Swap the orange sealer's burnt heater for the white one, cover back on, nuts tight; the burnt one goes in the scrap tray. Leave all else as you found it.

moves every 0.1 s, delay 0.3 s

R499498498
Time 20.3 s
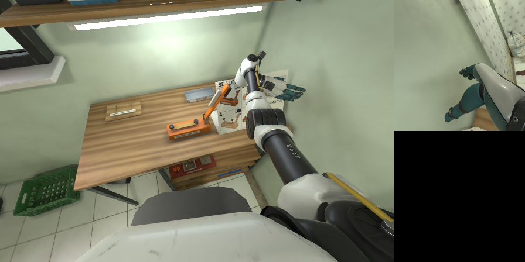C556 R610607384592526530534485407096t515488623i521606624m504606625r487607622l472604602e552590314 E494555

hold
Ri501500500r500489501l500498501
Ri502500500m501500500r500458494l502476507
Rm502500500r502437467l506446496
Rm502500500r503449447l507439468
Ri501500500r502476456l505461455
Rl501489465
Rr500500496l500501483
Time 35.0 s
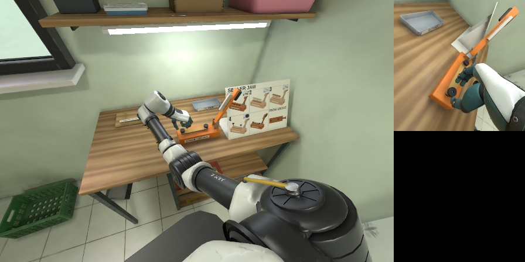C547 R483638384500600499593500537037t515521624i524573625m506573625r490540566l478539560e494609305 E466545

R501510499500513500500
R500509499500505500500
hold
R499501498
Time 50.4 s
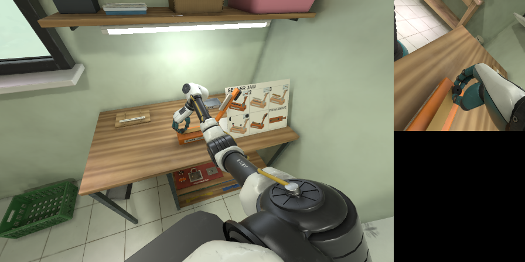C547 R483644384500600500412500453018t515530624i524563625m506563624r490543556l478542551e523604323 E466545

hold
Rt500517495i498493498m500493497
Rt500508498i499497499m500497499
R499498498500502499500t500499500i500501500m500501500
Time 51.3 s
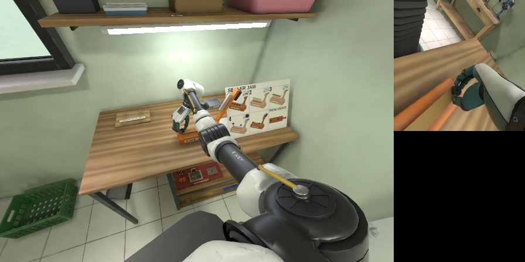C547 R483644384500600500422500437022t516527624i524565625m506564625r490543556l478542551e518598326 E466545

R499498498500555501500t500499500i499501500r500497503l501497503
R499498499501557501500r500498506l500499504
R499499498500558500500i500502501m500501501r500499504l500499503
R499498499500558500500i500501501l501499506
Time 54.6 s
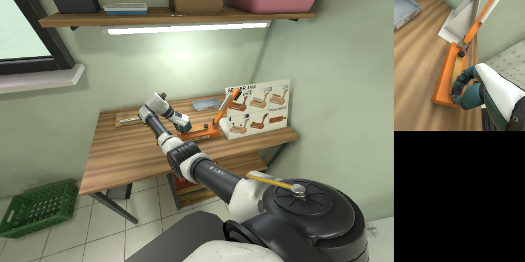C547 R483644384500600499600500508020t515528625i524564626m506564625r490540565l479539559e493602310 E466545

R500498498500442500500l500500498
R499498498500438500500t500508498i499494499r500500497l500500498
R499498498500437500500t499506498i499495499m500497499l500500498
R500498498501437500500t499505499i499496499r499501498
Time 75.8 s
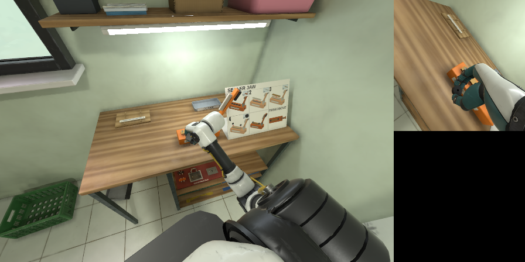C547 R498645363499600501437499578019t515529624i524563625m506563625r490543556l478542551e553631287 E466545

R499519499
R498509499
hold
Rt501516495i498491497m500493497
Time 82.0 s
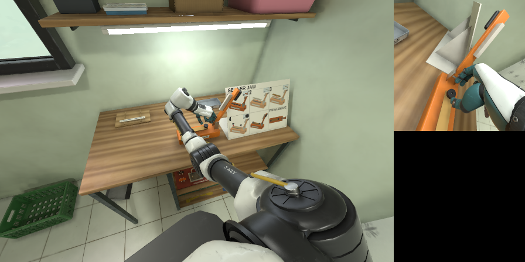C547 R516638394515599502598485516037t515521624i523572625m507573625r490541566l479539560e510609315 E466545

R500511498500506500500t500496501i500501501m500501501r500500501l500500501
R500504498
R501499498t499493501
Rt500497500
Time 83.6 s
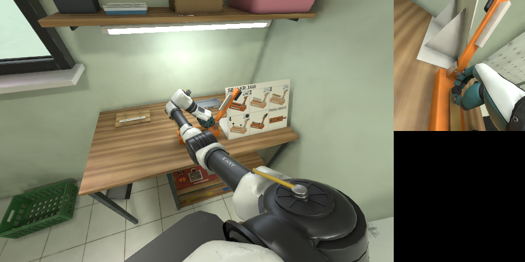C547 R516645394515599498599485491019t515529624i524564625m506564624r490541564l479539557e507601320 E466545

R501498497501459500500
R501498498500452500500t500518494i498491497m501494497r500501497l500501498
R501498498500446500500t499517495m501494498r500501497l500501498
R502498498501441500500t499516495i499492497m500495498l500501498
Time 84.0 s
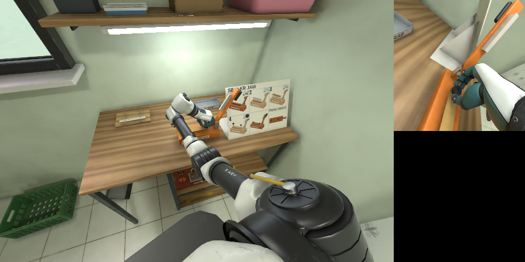C547 R516644394514599504595486527019t516529624i524563625m505563625r490540561l479540555e513614311 E466545

R502498498501439500500i499492498m500495498r500501498
R502498498501442500500t499515495l500501499
R501498499500446500500t499516495r500501499
R501498499500451500500
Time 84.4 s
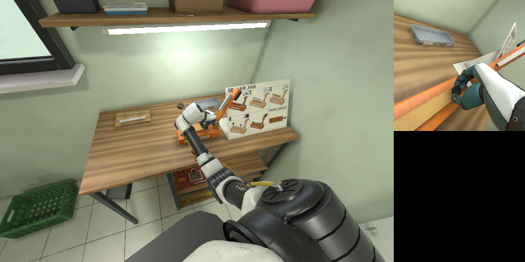C547 R516644394508599512553486584019t516529624i523563625m506563625r490541557l478541552e529627298 E466545

R501498499500455501500t498515496r499501499
R501498500500457501500
R501497500500468502500t499513496
R500497500499484502500i499492498
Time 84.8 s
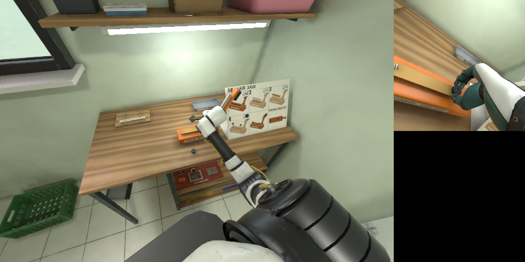C547 R516644394499599514480486597019t516530624i524564626m506564625r490542556l478542551e557626296 E466545

Ri499493498
Rt500512497m500495498
Ri499494498
Rt500512497
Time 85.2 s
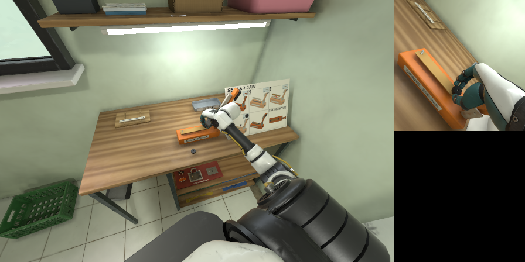C547 R516644394492599512440485579019t515529624i524564626m506564625r489543556l478542551e572616300 E466545

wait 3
Rt500509498i499495499m500496499
R500497499501502500500t500503500i500499500m500499500
R500496499501508500500t500499500i500501500m500501500
R499496499500515499500t500497500i500503500m500504500
R499495499500527499500t500496500i500505500m500505500
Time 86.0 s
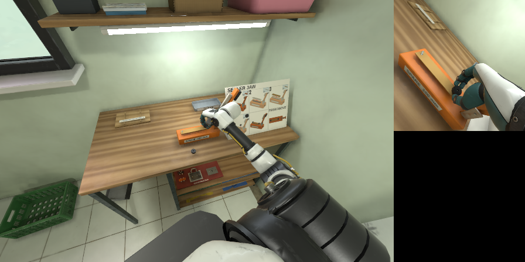C547 R516644394491599511440485579020t515529624i524563625m506564625r489543556l478542551e572616301 E466545

R498495499500538500500m500504500
R497495498500545500500t500498500i500504500r500499501l500499501
R497497498500549499500r500499502l500500503
R498498499500552499500r500500505l500499504
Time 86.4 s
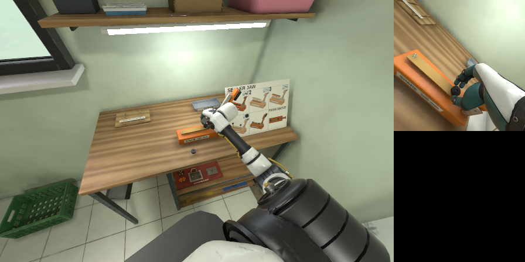C547 R516643395494599513458485590026t515526625i524566626m506568625r489543556l478542551e566620299 E466545

R498499499499556499500r500499504l501497504
R498499500499560499500r500499506l501498505
R497499500500560499500
R498499500500555498500r500499505
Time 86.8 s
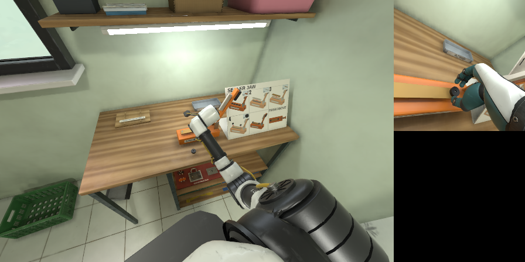C547 R516642395503599514523485596031t515524625i524570626m506569625r490542558l478541554e541629296 E466545

R499500499500548499500r500500502l501500502
R499500499500540499500r500500502
R500501499499534499500i499500500
R500501499499531500500
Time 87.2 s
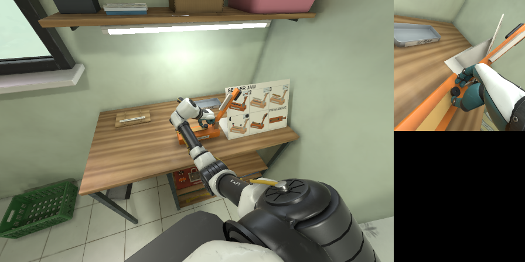C547 R516643395512599507586486550031t515524625i524570626m506569625r490540564l478539558e517620306 E466545

R500501499500527500500
R500499499500517500500
hold
hold
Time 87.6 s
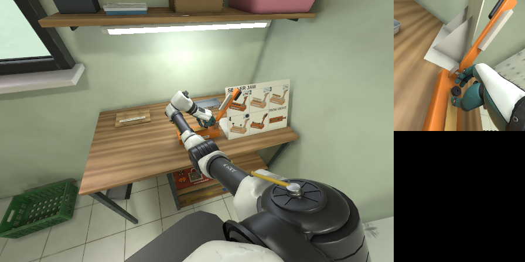C547 R516644395515599500599485501031t515524625i524571626m506569625r490540566l479539560e508605318 E466545

hold
hold
hold
R500498498
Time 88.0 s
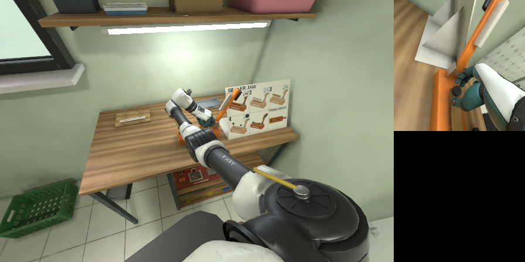C547 R516644395515599497598485486031t515524625i523571626m506569625r490540566l479539560e506597322 E466545

hold
hold
Rt500502500i500497500
R500498498500499500500t500506500i500494500m500496501
Ri500494500m500496501
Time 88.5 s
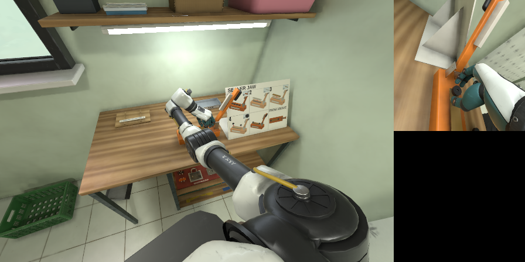C547 R516644395514599497598485486031t515524625i523571626m506569625r490540566l479539560e506598322 E466545

R500498498501498500500t500505500i500495500m500495500
R500498498501497500500t501504499i500498499m500499499r500500499
R500498497500493500500t501510497i500495498m500497498r500500498l500500498
R500498498500488500500t501516495i499493497m500495497r500500497
R500498498500477500500t501517494i499492497m500494497r500500497l501500497
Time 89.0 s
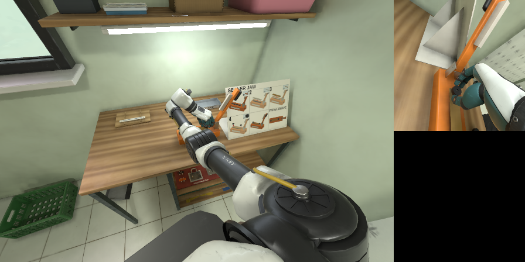C547 R516644395514599498598485488023t515527625i523565626m506566626r490540566l479539560e506599321 E466545

R501498498500467500500t501519494i499491497m500493497r500500497
R501497497501461499500t502519493i499490497r500500497l501501497
R501497497501455500500t501519494r500500497
R501498498500450500500r500500497l500500498
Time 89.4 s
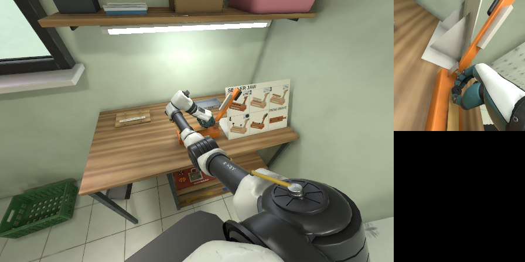C547 R516644394514599500599486505020t515530624i524564625m506565625r490540564l479539558e509607316 E466545

R502498498500444500500i498490497r500501497l500500498
R502497498501441500500
R502497499501441500500r500501498l500501498
R502497499501444500500
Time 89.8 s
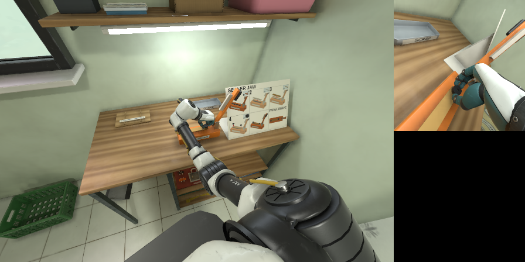C547 R516644394511599508577486562019t515530624i524564625m507565624r490540560l479540555e521623303 E466545

R502497499501447501500r500501498l500501498
R501497500500453501500
R501497500500455501500
R501497500500460501500r499501499l500501500
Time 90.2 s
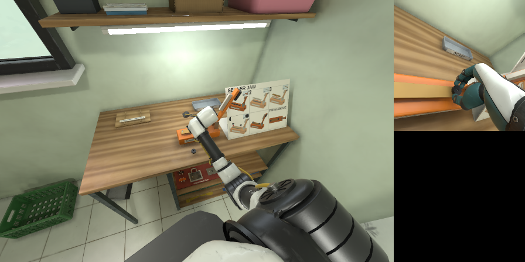C547 R516644394502599514508486599019t515530624i524564625m507565624r490541558l478541552e546629295 E466545

R500497500500475502500
hold
R499497499500499501500
hold
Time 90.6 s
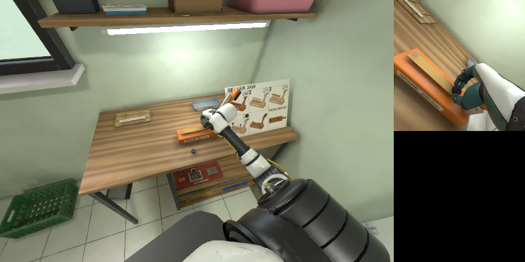C547 R516644394494599513448486584019t515530624i524564625m507565624r490542556l478541551e569618299 E466545

Rt502514496i498492498m500494498
Rt501505499i499497499m500498499
R500497499500502500500t500499500i500501500m500501500
R500497499500507500500t500497500i501503500m500503500
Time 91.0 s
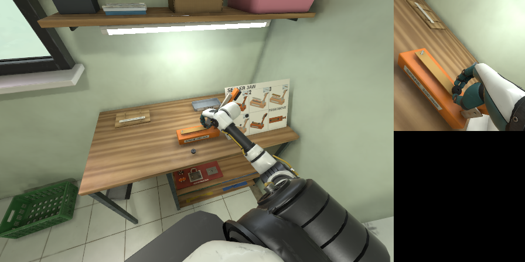C547 R516644394492599512441485580019t514530624i524564625m507565624r489543556l478542551e572616300 E466545

R499496499500514500500t500496500i500504500m500504500
R499496499500527500500i500503500m500503500
R498495499500538500500m500501500r500499502l500499501
R497495499500545500500t501498500i500501500r501497503l501498505
R498496499500549499500i500501500m500500501r500498506l500499503
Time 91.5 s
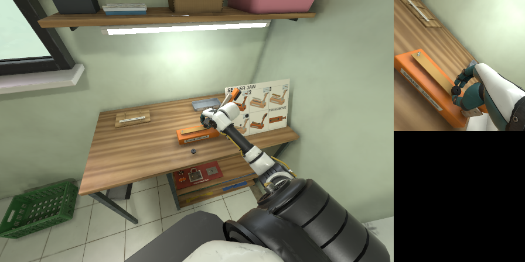C547 R516644394493599513449485585025t514527624i524567625m507568625r489543556l478542551e570618299 E466545

R498498499500552499500r500499504l501499505
R498499499500556499500m500501500r500500503l501499504
R497499499500560499500r500500502
R497499500499558499500r500500502l501499502
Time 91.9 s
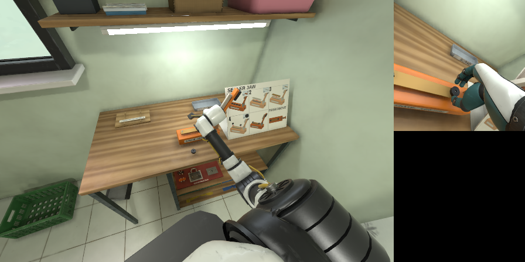C547 R516642395500599515505485599030t515524624i524569625m507569625r490540559l478540555e548628296 E466545

R498499500499555499500r500500502
R500499500500549498500r500500502l500500501
R500500499500541499500r500500502
R500500499500535499500
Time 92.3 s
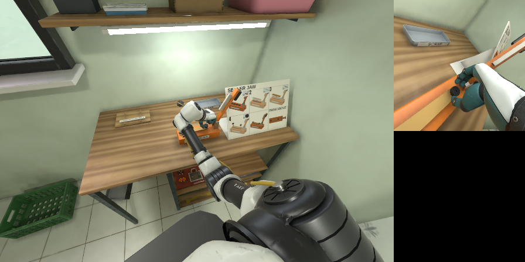C547 R516643395510599509575486565031t515524624i524570625m507570625r490540563l479539558e522624303 E466545

R500501500500531500500
R500500499500527500500
R500499498500516500500
hold
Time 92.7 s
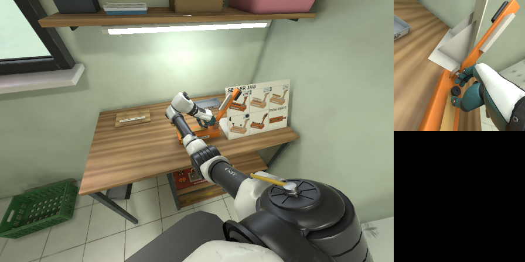C547 R516644394515599502598485511031t515524624i524570625m507570625r490540565l479539559e510609315 E466545

hold
Rt500502500i500498500m500498500
R500498499500498500500t500504500i500495500m500496500
Rm500496500
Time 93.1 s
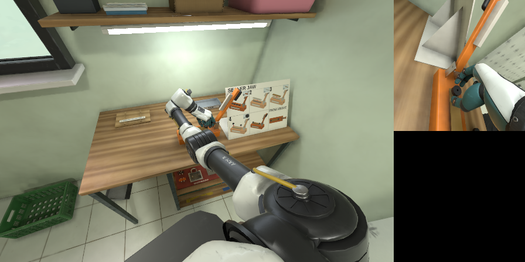C547 R516644394515599498598485486031t515524624i524570625m507570625r490540566l479539559e506598321 E466545

R500498498500497500500t500504500i500496500m500496500
R500497498500495500500t500501500i499500500m499500500
R500498498500490500500t501508498i499497499m500497499r500501499l500500499
R500498498500479500500t501516495i499493497m500494497r500500497l501500497
